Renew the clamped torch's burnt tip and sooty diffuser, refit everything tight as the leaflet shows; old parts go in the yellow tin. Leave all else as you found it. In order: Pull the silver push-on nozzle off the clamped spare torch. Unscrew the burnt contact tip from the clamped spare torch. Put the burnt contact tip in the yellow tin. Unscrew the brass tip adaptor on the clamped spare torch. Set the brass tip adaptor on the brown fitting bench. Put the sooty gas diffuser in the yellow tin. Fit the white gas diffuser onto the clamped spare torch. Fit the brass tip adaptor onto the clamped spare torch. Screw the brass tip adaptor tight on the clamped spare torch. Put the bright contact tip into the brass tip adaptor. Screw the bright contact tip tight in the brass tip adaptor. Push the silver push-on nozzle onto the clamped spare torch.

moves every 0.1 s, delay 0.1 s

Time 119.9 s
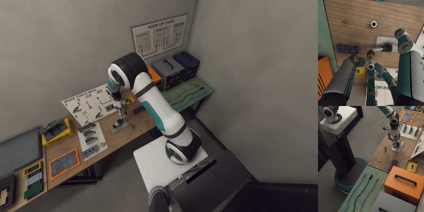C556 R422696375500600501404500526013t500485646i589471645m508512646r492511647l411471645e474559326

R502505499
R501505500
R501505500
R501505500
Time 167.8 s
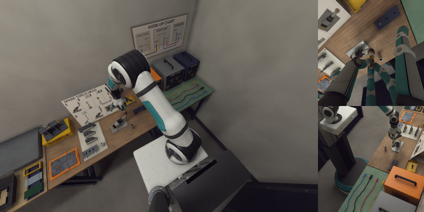C556 R422690374500600500554500416004t500490646i595469643m506509647r494507647l410470645e476556325

R501499500
hold
hold
hold
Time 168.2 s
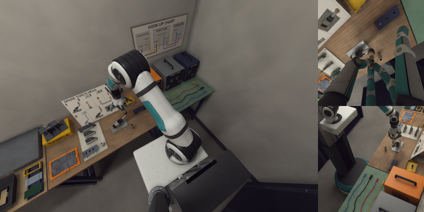C556 R422690374500600500554500416004t500490646i595469643m506509647r494507647l410470645e476557325

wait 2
R502500500501502501500
R502501500501505501500
R501501500500514500500
R501501500500525500500
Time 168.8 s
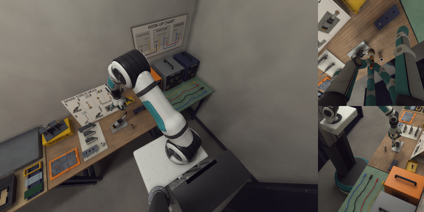C556 R422691374500600500545501411004t500490646i595469643m506508647r494507647l410470645e476556325

R501501500500538500500
R501501500500547500500
R501501500500552500500
R501501500500553501500
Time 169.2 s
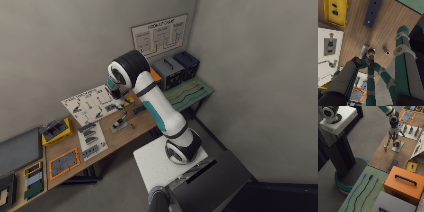C556 R422691374500600501492501400004t500490646i595469643m507508647r494507647l410470645e476557325

R501501500500553501500m492490493r507488493
R501501500499553500500
R501501500499553500500
R501501500500553500500
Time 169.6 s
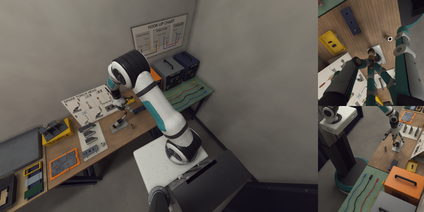C556 R422691375500600500418500443004t500490646i595469643m507508647r495507647l410470645e476557325

R501501500500553500500
R501501500500553500500
R501501500500553501500
R501501500500553501500
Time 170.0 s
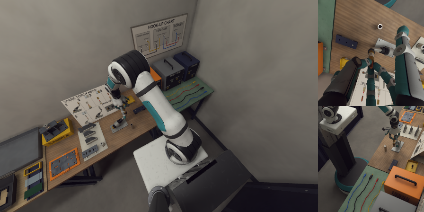C556 R422691375500600501402500517004t500489647i595469643m507507646r495506647l410470645e476557325

R501501500499553501500
R501501500499553500500
R501501500500553500500m491492493r506490492
R500501500500553500500
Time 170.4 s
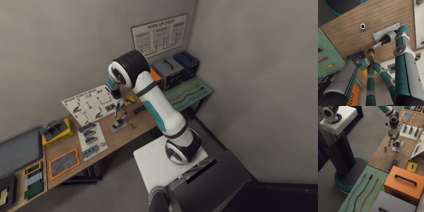C556 R422691375500600500435500576004t500489647i595469643m507507646r494506647l410470645e476557325

R501501500500553501500
R501501500500553501500
R501501500500553501500m494492494r508490493
R501501500500553501500
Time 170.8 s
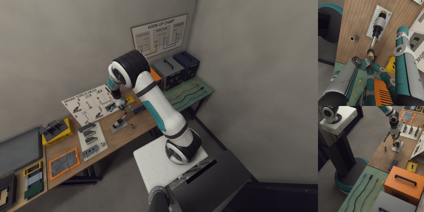C556 R422691375500600500507500600004t500489646i595469643m505508646r493506647l410470645e476557325

R501501500500553500500
R501501500500553500500
R501501500500553500500
R501501500500553501500
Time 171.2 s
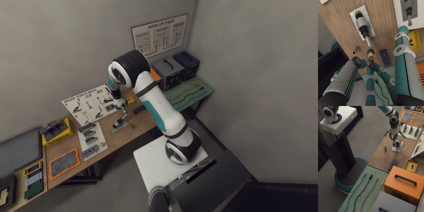C556 R422691375500600500575500566004t500489646i595469643m505508646r493507647l410470645e476557325

R501501500500553501500
R501501500500553500500
R501501500500553500500
R501500500500546500500
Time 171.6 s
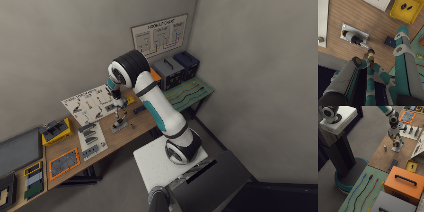C556 R422691375500600500600500493004t500490646i595469643m505509646r493507647l410470645e476557325

R501500500500535500500m494490494r509489492
R501499500500521500500
R502497500500509500500
R502496500
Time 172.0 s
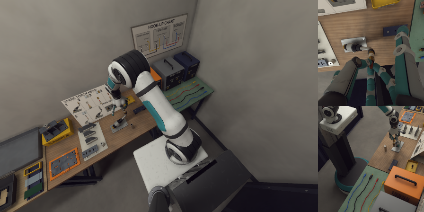C556 R422691374500600500587500452004t500490646i595469643m506509647r494508647l410470645e476557325

hold
hold
R502499499
hold
hold
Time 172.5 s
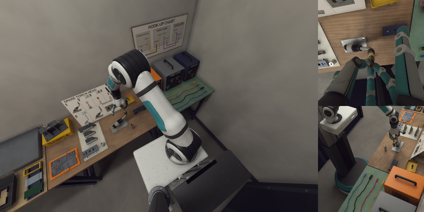C556 R422691374500600500587500451004t500490646i595469643m506509647r494507647l410470645e477556325

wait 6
R502498500t500509495i503499498m497494496r504493495
R501497501t500502499i501500500m500499499r500499499
Rt500499500m501500500r499500500
R502497500501497501500m501500500r499500500
R502498500501487501500t500499500m501500500r500500499
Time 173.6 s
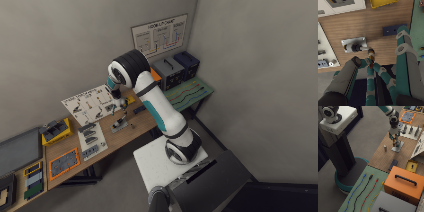C556 R422690374500600500588501452008t500488647i595469643m507510647r492509648l410470645e477556325

R501499500500476500500t500499499i499500500m500501499r500501499
R501500500500463500500t500496499i503499498m502504499r499504499l496499498
R501499500500453500500t500496500i510497493m502504500r498506499l488496493
R501499500500448500500i512496492l487496492
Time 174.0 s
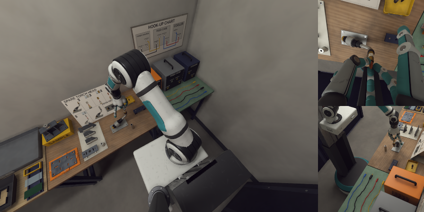C556 R422690374499600500600501502014t500484646i598468641m509512646r491512646l406469643e477556325

R501499499500447500500i510497493r499502500l488496492
R501499499500447500500i507498494l489497492
R501499500501447500500l490497492
R501499500501447500500i505498495
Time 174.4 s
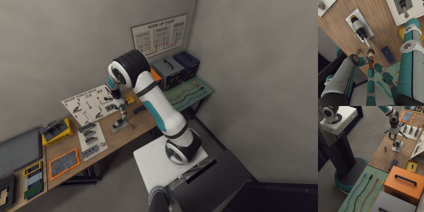C556 R422690374500600500576500566017t500483647i608465634m509513647r490514646l393465634e477556325

R502499500500447500500i504498496
R502499500500447500500
R502499500500448500500l499500499
R501499499500448500500
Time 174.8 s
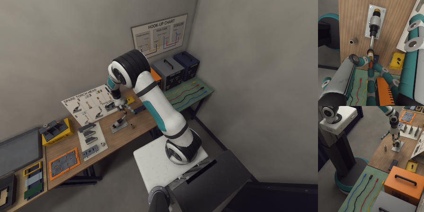C556 R422690375500600501506499600017t500483647i612463630m509514647r490514646l388464630e477556325

R501499499500447500500
R501499500500447500500l498499498
R502499500500447500500
R502500500500447500500
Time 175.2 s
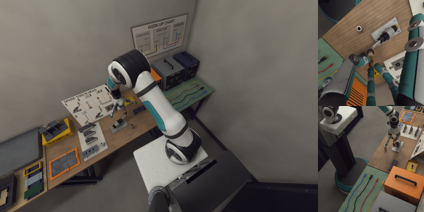C556 R422690375500600500434500575017t500483647i612463629m509514647r490514646l388464630e477556325

R501500499501447500500l499500499
R501499499501448500500
R502498499500448500500
R502499500500447500500
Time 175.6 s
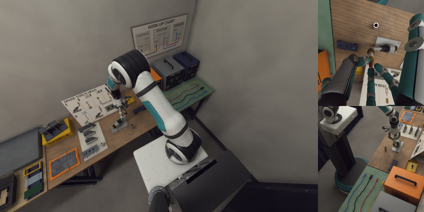C556 R422691374500600501400500506017t500483647i612463629m509514647r490514646l387463629e477556325

R501499500500447500500
R501499500500447500500
R501499499501447500500
R502500499501447500500
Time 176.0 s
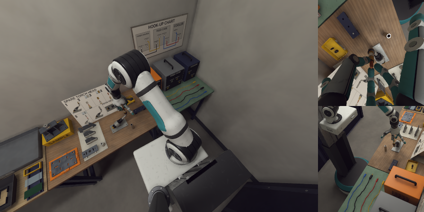C556 R422691374500600500433500426017t500483647i612463629m509514647r490514646l387463629e476557325

R502499499500447500500
R502499500500448500500
R501499500500448500500
R501499500500447500500
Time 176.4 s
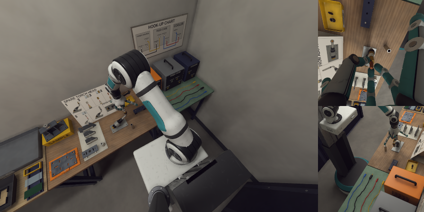C556 R422691374500600500495500400017t500483647i612463629m509514647r490514646l387463629e476557325

R501499500500454500500
R502499499500465501500
R502499499500479501500
hold
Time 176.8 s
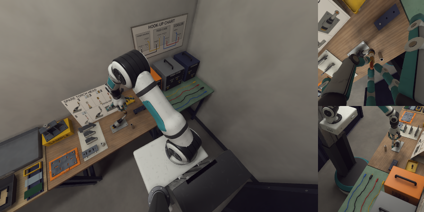C556 R422691374499600500554500416017t500483647i612463629m509514647r490514646l387463629e476557325

hold
R501499500501500500500t500501500m500499500
Rt500504500m498496500r502497500
R502499499500500500500t500505500m497495500r503496500
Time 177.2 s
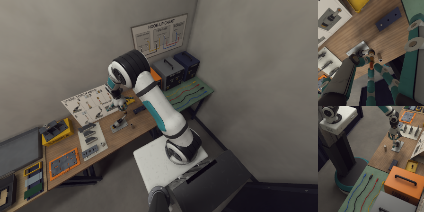C556 R422691375500600501557501418016t500485647i612463629m509513647r490513646l387463629e476557325

Rt500505500m497495500
Rt500505500m496495499r503496500
Rt500505500m499500499r503496500
Rt500501499m498498498r501499499
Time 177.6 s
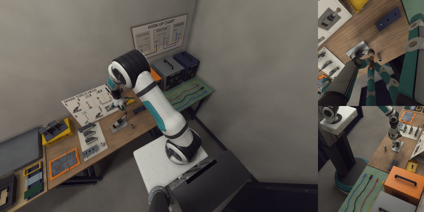C556 R422691374500600500557501418008t500489647i612463629m507510648r493510647l387463629e476557325

Rt500506496i499501502m495493496r503496497l502501502
Rt500510493i494502505m492490494r505493494l506502505
R501499500500508500500i494502505r505492495
R501499500500520500500i492503507l506502505
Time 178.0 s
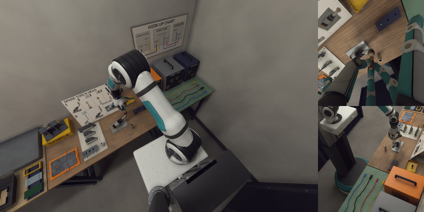C556 R422691374500600500556500417006t500490646i608465633m507509647r493509646l390465632e476557325

R501498500500534500500i495502504m493491494r505493495l506502505
R501498500500545501500t500511494m492490493r506492494l506502505
R501499500500551501500t500512492i498501501m491488492r507491493l506502504
R501498500500553500500t500513492i499500501m491488491r507490493l506502504
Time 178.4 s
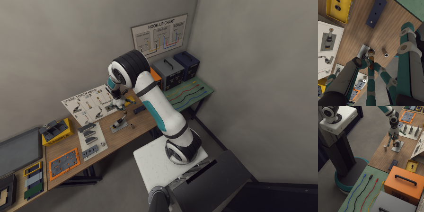C556 R422691374499600500494500400005t500491646i601468640m507509647r494509646l398467638e476557325

R501498500500553500500i498501502l507502504
R501498500500553500500i496501502l507502504
R501498500500553501500i499500501l507502504
R501498500500553501500l506502503
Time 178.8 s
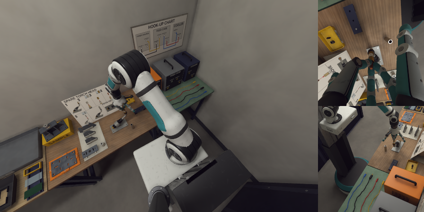C556 R422691374500600500431500427005t500491646i597469642m507508647r494509646l405469642e476557325

R501498500500553500500
R500498500500553500500
R500498500500553501500
R501498500500553501500m489490492r505491494l501500501
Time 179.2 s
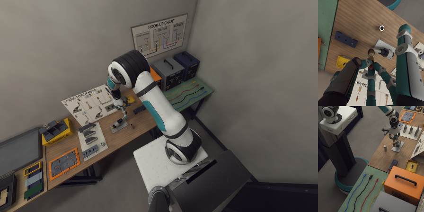C556 R422691374500600501400500498005t500490646i598468642m508508647r495509646l410471644e476557325

R501498500500553500500
R500498500499553500500
R500498500500553501500
R501498500500553501500
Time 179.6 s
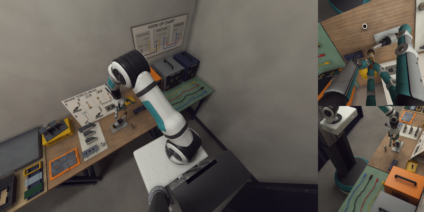C556 R422691374500600500428500570005t500490647i598468641m506508647r494508646l410471645e476557325

R501498500500553501500
R501498501500553500500
R501498500500553500500
R501498500500553500500
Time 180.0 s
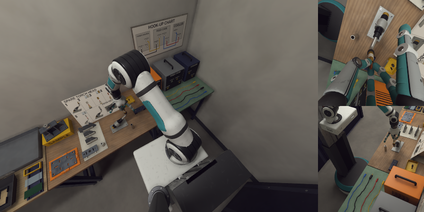C556 R422691374500600500499500600005t500490646i598468641m506508647r493508646l410471645e476557325

R501498500500553501500m492489492
R501498500500553501500
R501498500500553500500
R501498500500553500500
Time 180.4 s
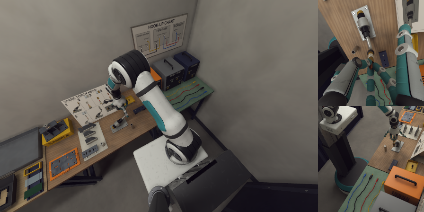C556 R422691374499600500571500571005t500490646i598468641m506508647r493509646l410471645e476557325

R501498500500553500500
R501498500500553500500
R501498500500553500500
R501498500500548501500
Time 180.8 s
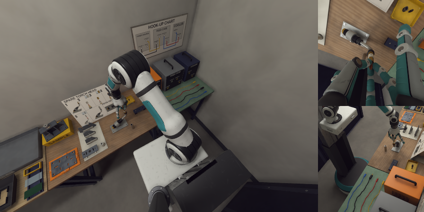C556 R422691374500600500599500489005t500490646i598468641m506508647r493509646l410471645e476557325

R501498500500539501500r508491493
R501497500500526500500
R501498500500512500500
hold
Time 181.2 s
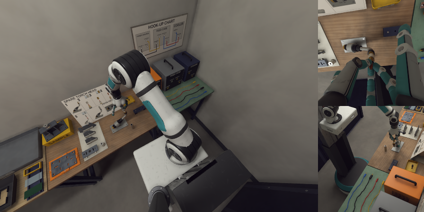C556 R422691374500600500587500450005t500491646i598468641m506509647r494509646l410471645e476557325

hold
Rt500511494m493490494r506492495
Rt500504498i501500500m497496498r502497498
R501498500500498500500t500499500m500500499r500501500
R501498500500496500500m500500499
R501498499500488500500t500499499m500500499r500500499
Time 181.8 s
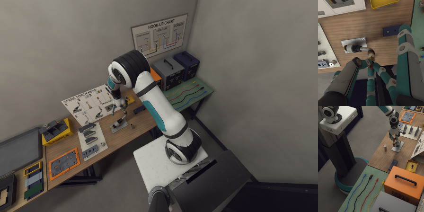C556 R422691375500600500588500452008t500490647i598468641m507510648r492511647l410471645e476557325

R502499499500476500500i499500501m500500499r500500499
R502499499501463500500t500497500i500500501m501501499r499501499
R502499500501453500500t500496500m503503499r497504499
R501499499500448500500
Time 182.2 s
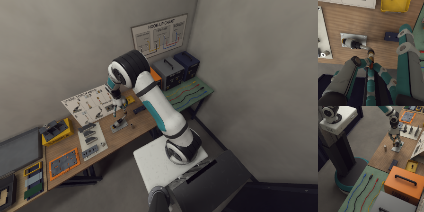C556 R422691374500600501600500492011t500488646i598468641m508511647r492512646l410471645e476557325

R502499499500447500500t500497500i504498497r499502500l493498496
R502499500500447500500i506498496r500500501l487496492
R502499500500447500500i511497492l487496492
R501499500500447500500i508498494m499500500l486495490
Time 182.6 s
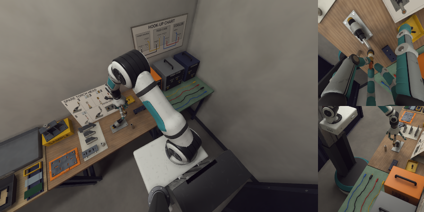C556 R422691375500600501576500565018t500484646i601467639m510514647r490514646l402468641e476557325

R501499499500447500500l489496491
R502499499500447500500i504498496l491497493
R502499499500447500500i504498496
R501498500500448500500
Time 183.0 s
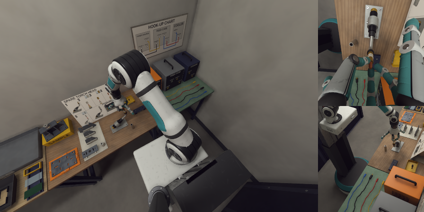C556 R422691374500600500516500599017t500484646i607465634m510514647r490514646l390464632e476557325

R501499500500448500500i507498494l499500499
R502499500500447500500
R502499500501447500500i504499496
R501499499501447500500i503499497
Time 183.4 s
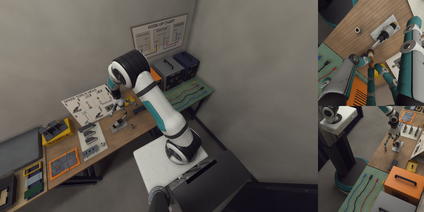C556 R422691375500600500442500581017t500484646i610464631m509514646r490514646l388464630e476557325

R501499499500447500500
R502499500500447500500i503499497
R502499500500447500500i503499497
R501499499500447500500
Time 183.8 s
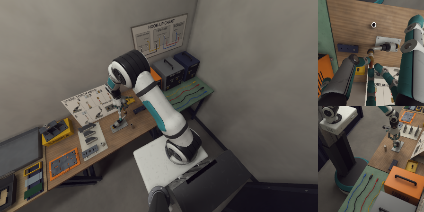C556 R422691375499600500401499515017t500484646i611464631m509514646r490514646l387463629e477557325

R501499499501448500500
R501499500501448500500
R502498500500447500500
R502498500500447500500
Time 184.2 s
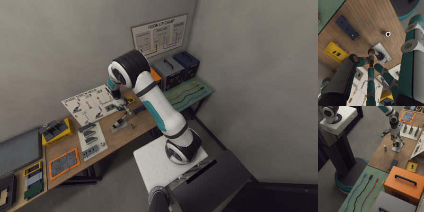C556 R422691375500600501419500441017t500484646i612464630m509514646r490514646l387463629e476557325

R502499499500447500500
R501499499501447500500
R501499500501447500500
R501499500500448500500
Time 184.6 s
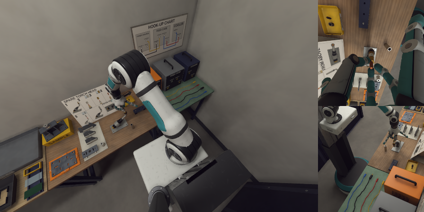C556 R422691374500600501496501400017t500484646i612464630m509514646r490514646l387463629e476557325

R502499499500455500500
R502499499500465500500
R502499499500479500500
R501499500500492501500
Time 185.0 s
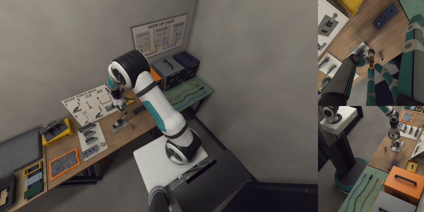C556 R422691374500600500554500416017t500484646i612464630m509514646r490514646l387463629e476557325

hold
R502498500500500500500
hold
Ri501500499
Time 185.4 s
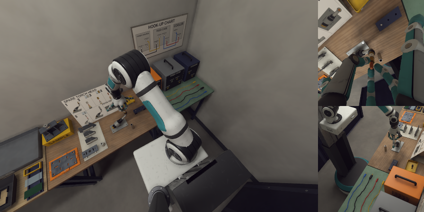C556 R422691374500600500557500418017t500484646i612464630m509514646r490514646l387463629e476557325

Rt500503500m498497500r502497500
Rt500504500m497496500r503496500
Rm497496500r503496500
Rt500504501m497495500r503496500
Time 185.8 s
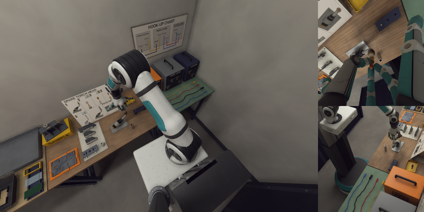C556 R422691375500600500557500418010t500487646i611464631m508511647r492511647l387463629e476557325

Rt500504501m500499500r503495500
Rt500505500r500499499
R501500500t500503497m497496497r503496497
Rt500507495i499500500m493491495r505493495l505501504
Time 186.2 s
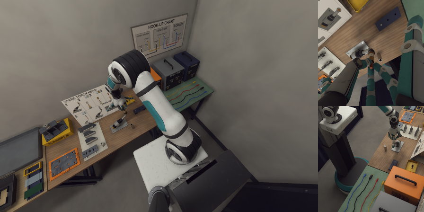C556 R422691375500600500557500417008t500490648i611464631m508511648r493510648l387463629e476557325

Rt500509494i496501504m492490494r507491494l506502505
Ri494502505l506502505
R501499500500508500500t500511493i494502504m492490493r507491493l506502505
R501499500500520500500i495502504r508491493l506502505
